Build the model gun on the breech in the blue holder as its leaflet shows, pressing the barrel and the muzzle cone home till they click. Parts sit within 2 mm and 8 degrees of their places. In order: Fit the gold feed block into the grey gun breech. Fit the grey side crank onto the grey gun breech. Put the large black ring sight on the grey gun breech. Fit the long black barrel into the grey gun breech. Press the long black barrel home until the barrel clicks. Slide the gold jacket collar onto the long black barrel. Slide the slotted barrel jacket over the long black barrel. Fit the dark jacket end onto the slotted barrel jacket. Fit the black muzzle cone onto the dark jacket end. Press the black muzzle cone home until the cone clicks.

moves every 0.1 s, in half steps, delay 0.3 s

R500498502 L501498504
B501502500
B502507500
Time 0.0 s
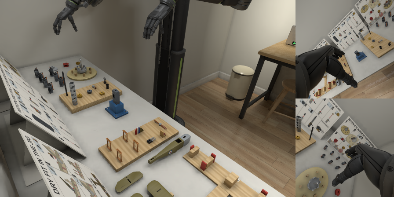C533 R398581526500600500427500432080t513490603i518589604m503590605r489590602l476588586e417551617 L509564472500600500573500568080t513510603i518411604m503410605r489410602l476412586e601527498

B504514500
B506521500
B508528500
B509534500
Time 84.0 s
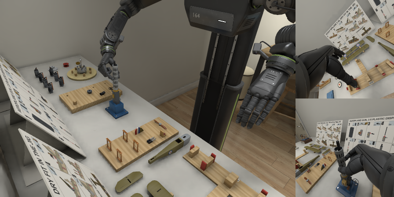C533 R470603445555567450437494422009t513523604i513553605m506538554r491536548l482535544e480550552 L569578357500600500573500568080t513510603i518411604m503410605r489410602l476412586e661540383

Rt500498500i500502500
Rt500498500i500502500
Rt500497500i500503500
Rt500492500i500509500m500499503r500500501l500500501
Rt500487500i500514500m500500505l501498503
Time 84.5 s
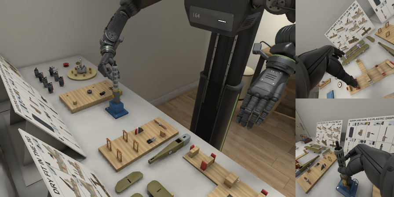C533 R470603445555567450437494422012t513522605i513555606m506538554r491536548l482535544e480550552 L569578357500600500573500568080t513510603i518411604m503410605r489410602l476412586e661540383

Rm499500505r500498504
Rt500494500m499500505r500499503l500499502
Rl500500501
Rm500500503r500500502l500500501
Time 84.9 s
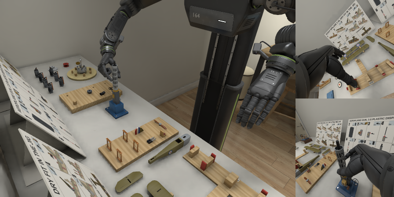C533 R470603445555567450437494422023t513514605i513564606m506537556r491536549l482535545e480550552 L569578357500600500573500568080t513510603i518411604m503410605r489410602l476412586e661540383

R501498504l500500501
R499498504m500500501l500500501
R490498512500502502500r500500502l500500501
R476496525505508503500l500500501
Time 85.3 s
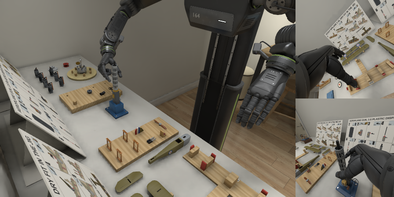C533 R470603445555567450437494422032t513508605i513570606m505537562r492534552l482533547e480550552 L569578357500600500573500568080t513510603i518411604m503410605r489410602l476412586e661540383

R456506540507514503500l500500501
R438522553509518505500r500500501l501500501
R422544564511520504500
R413558572513522506500
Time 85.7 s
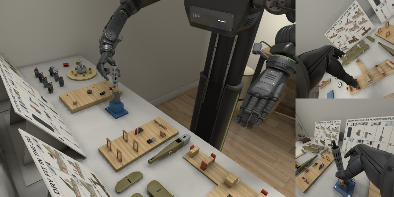C533 R467603448553568450435494424032t513508605i513570606m505537562r492534554l482533548e480549553 L569578357500600500573500568080t513510603i518411604m503410605r489410602l476412586e661540383

R408570575513522506500l500500501
R406578575513522506500e513532494
R413580570513522506500e512538486
R423574560511522506500e509536482
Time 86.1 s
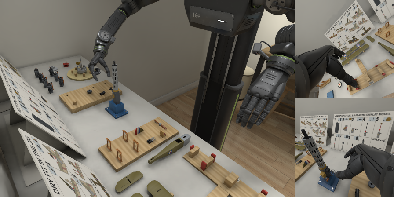C533 R453611459545573448427497432032t513508605i513570606m505537562r492534555l482533549e481547556 L569578357500600500573500568080t513510603i518411604m503410605r489410602l476412586e661540383

R443564547511520506500
R463554531511518506500
R479540518509514506500
R494526509
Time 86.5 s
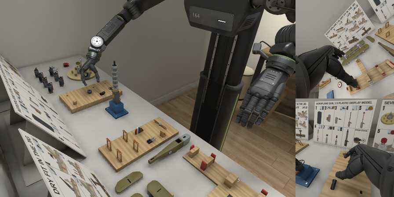C533 R437625471537577448419500442032t513508605i513570606m505537562r492534555l482533550e484554554 L569578357500600500573500568080t513510603i518411604m503410605r489410602l476412586e661540383

R499512504
R502504502502502502500
hold
hold
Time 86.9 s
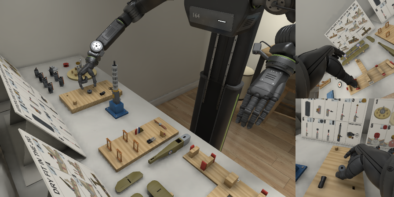C533 R433632474531581449415500448032t513508605i513570606m505537562r492534555l482533550e484557552 L569578357500600500573500568080t513510603i518411604m503410605r489410602l476412586e661540383

hold
R500508500t500502500i500498500
R502518500t500505500i500496500
R502524500i500496500
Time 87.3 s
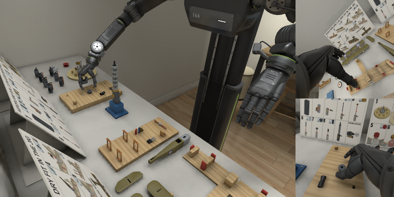C533 R433632474530581450414500449032t513508605i513570606m505537562r492534555l482533550e484557552 L569578357500600500573500568080t513510603i518411604m503410605r489410602l476412586e661540383

R502524502t500504500i500495500
R502518502t500504500i500495500
R500512502t500504500i500494500
R500506502t500504500i500494500
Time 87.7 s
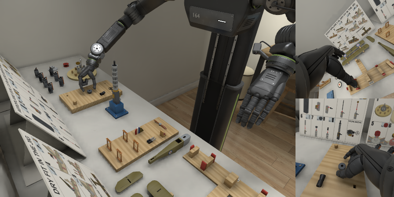C533 R433635474530581450414500449027t513512605i513567606m505537562r492534555l482533550e485560551 L569578357500600500573500568080t513510603i518411604m503410605r489410602l476412586e661540383

Rt500504500i500494500
R502500502t500505500i500494500
Rt500505500i500494500
Rt500505500i500494500
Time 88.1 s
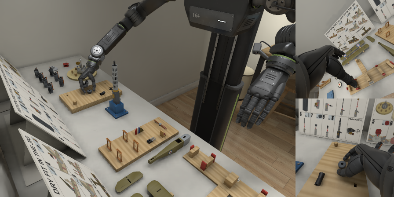C533 R433637474530581450414500449019t513517605i513560606m505537562r492534555l482533550e486562549 L569578357500600500573500568080t513510603i518411604m503410605r489410602l476412586e661540383

Rt499505500i500493500
Rt500504499i501495499
Rt500508498i501491497m500500497r500500498l500500498
hold
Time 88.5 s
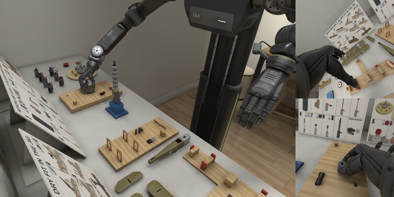C533 R433638474530581450414500449012t513521605i513555606m505537562r492534555l482533550e486562549 L569578357500600500573500568080t513510603i518411604m503410605r489410602l476412586e661540383

Rt501512497i501490497r500500498l501500498
Rt501511498m500500497r500500498l501500498
Rr500500498
hold
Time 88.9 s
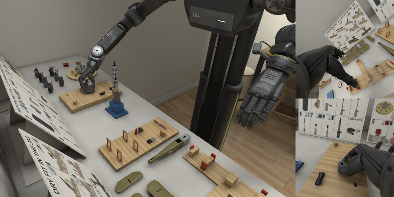C533 R433638474530581450414500449011t512521605i513553606m505537560r492534554l482533548e486562549 L569578357500600500573500568080t513510603i518411604m503410605r489410602l476412586e661540383

Rm500500497r500500498l500500498
R500494500
R500486500
R502468500m500500498r500501498l500501499
R506448497
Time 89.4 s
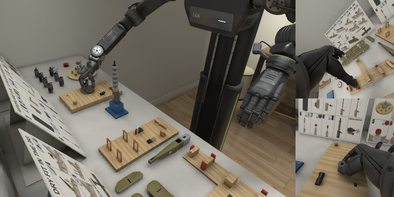C533 R433638474530581450414500449011t512522605i513553606m505537557r492534551l482533546e486562549 L569578357500600500573500568080t513510603i518411604m503410605r489410602l476412586e661540383

R515426491500498500500
R525408481500494500500
R539396469500488498500
R552388460500484498500
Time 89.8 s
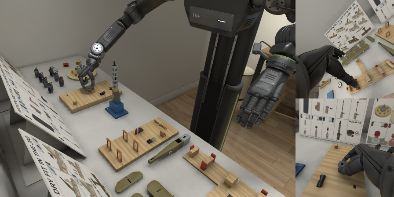C533 R433633473530581450414500449011t512522605i513553606m505537554r492535549l482534545e484558552 L569578357500600500573500568080t513510603i518411604m503410605r489410602l476412586e661540383

R563388452500484498500
R570390447500482498500
R575394442500482498500
R579396439500480498500
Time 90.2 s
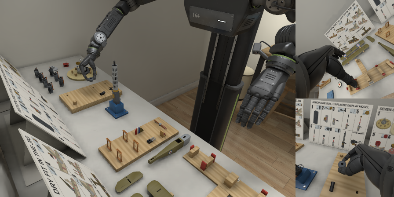C533 R439616469532581452417500444011t512522605i513553606m505537554r492535549l482534545e479542556 L569578357500600500573500568080t513510603i518411604m503410605r489410602l476412586e661540383

R580400437500480500500
R580406437500478500500
R575418440500480498500
R564432448500480498500
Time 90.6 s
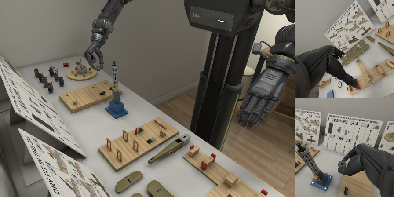C533 R451597459538581456423501436011t512522605i513553606m505537554r492535549l482534545e477532558 L569578357500600500573500568080t513510603i518411604m503410605r489410602l476412586e661540383

R552454460500482498500
R538470471500484500500
R525490483
R513502492
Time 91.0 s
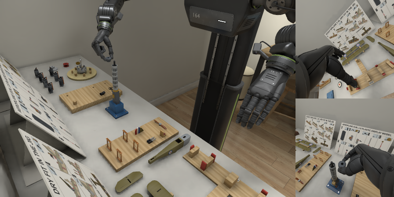C533 R465582449543581461431501427011t512522605i513553606m505537554r492535549l482534545e475532556 L569578357500600500573500568080t513510603i518411604m503410605r489410602l476412586e661540383

hold
R502504502
R502502502
hold
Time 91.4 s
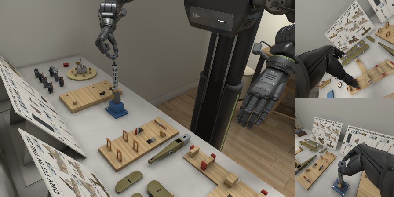C533 R470579445546581464437501423011t512522605i513553606m505537554r492535549l482534545e474535553 L569578357500600500573500568080t513510603i518411604m503410605r489410602l476412586e661540383

hold
hold
R502506502
R503510504e497496496
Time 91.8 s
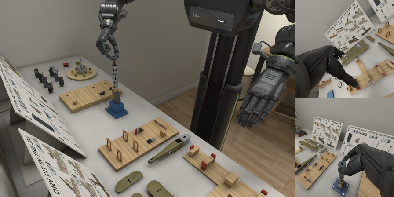C533 R470580445546581464437501423011t512522605i513553606m505537554r492535549l482534545e474535553 L569578357500600500573500568080t513510603i518411604m503410605r489410602l476412586e661540383

hold
R500504502
hold
R500500502498500500500
hold
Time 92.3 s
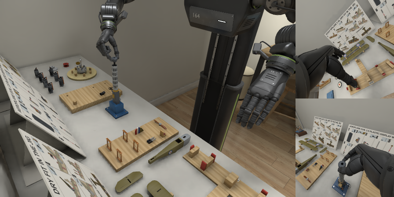C533 R470581445546581464437501423011t512522605i513553606m505537554r492535549l482534545e474535553 L569578357500600500573500568080t513510603i518411604m503410605r489410602l476412586e661540383

hold
hold
R500506502
R500512502498500500500
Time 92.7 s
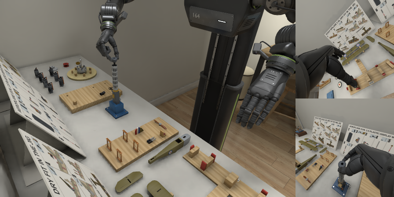C533 R470582445546581463437501423011t512522605i513553606m505537554r492535549l482534545e474535553 L569578357500600500573500568080t513510603i518411604m503410605r489410602l476412586e661540383

R500518502
R500518502
R502512500
R502508502
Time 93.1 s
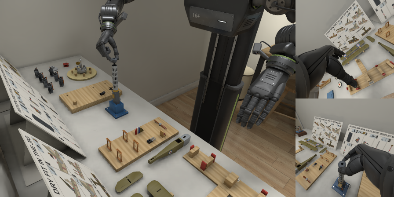C533 R470583445546581463437500423011t512522605i513553606m505537554r492535549l482534545e474535553 L569578357500600500573500568080t513510603i518411604m503410605r489410602l476412586e661540383

R502506502t502510498r500501499l500500499
R502506502
hold
R500502502
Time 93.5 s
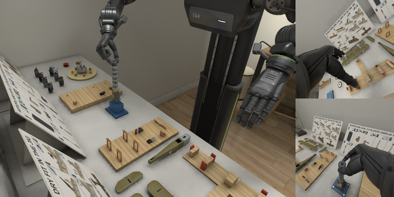C533 R470585445546581463437500423011t512522605i513553606m505537554r492535549l482534545e474536553 L569578357500600500573500568080t513510603i518411604m503410605r489410602l476412586e661540383

hold
hold
hold
R502502502
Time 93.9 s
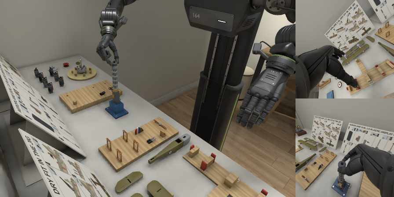C533 R470586445546581463437500423011t513522605i513553606m505537554r492536548l482534544e474537552 L569578357500600500573500568080t513510603i518411604m503410605r489410602l476412586e661540383

hold
R502504502
R500504502
hold
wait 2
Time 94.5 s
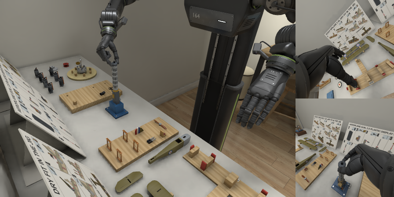C533 R470587445546581463437500423011t513522605i513553606m505537554r492536548l482534544e474537552 L569578357500600500573500568080t513510603i518411604m503410605r489410602l476412586e661540383

Rt501508498i501493498
Rt500503500i500498500
Rt500499500i500501500
Rt500498500i500501500
Rt500498500i500501500
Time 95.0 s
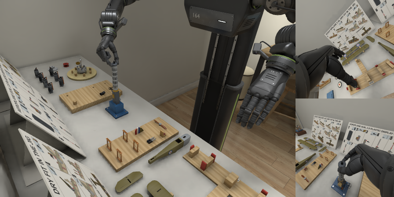C533 R470587445546581463437500423011t513522605i513553606m505537554r492536548l482534544e474537552 L569578357500600500573500568080t513510603i518411604m503410605r489410602l476412586e661540383

Rt500498500i500502500
Rt500495500i500507500m500500501r500500501l500500501
Rt500493499i500510499m500500502r500499504l500500502
Rt500495499i500508499m500499506l500499502
Rm500499506r500500503l501498503
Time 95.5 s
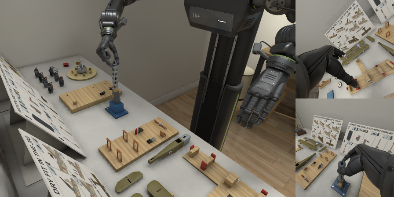C533 R470587445546581463437500423014t513519605i513556606m505537554r492536548l482534544e474537552 L569578357500600500573500568080t513510603i518411604m503410605r489410602l476412586e661540383

Ri500501500m500500505r500500503l501498503
Rm500500503r500500502
Rt500501500
R500498502m500500501r500500501l500500501
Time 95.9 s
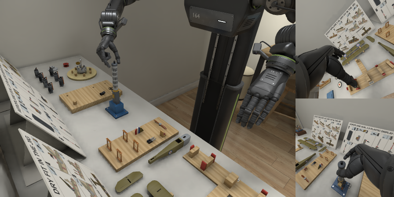C533 R470587445546581463437500423024t513513604i513565605m505536559r492535552l482533546e474537552 L569578357500600500573500568080t513510603i518411604m503410605r489410602l476412586e661540383

R497498505500498500500
R492496510499490504500
R484496515500480510500r500499501l500501501
R479504522499468516500
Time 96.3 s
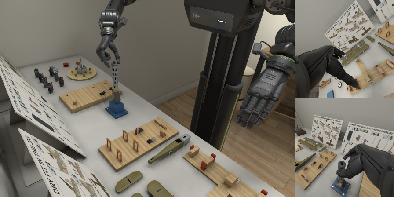C533 R469587445546581463437500423024t513514604i513565605m505536562r492535554l482532549e474537552 L569578357500600500573500568080t513510603i518411604m503410605r489410602l476412586e661540383

R474514527500456520500
R471532533498446525500
R468550540497440529500
R470568546497438531500
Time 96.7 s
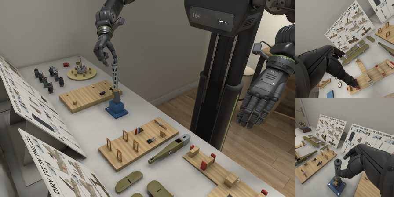C533 R466588448545584469448496415024t513514604i513565605m505536562r492534555l482533550e474536553 L569578357500600500573500568080t513510603i518411604m503410605r489410602l476412586e661540383

R468578548497436531500
R470588550497436531500
R470592550497436531500
R472596550500436533500
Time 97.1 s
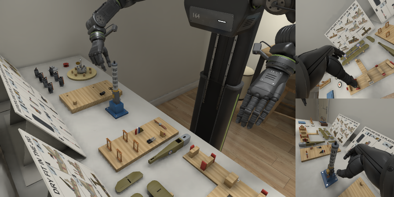C533 R460598455539591483483489402024t513514604i513565605m505536562r492534555l482533550e474539551 L569578357500600500573500568080t513510603i518411604m503410605r489410602l476412586e661540383

R472592548500436533500
R477588543500436533500
R480580538500436533500
R487566529499442531500
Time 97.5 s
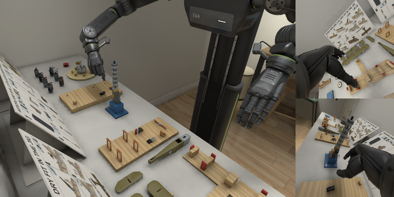C533 R454614464526596494524488404024t513514604i513565605m505536562r492534555l482533550e475548546 L569578357500600500573500568080t513510603i518411604m503410605r489410602l476412586e661541383

R491550520501450526500
R498536511500462520500
R499524506500472514500
R501514504500482510500
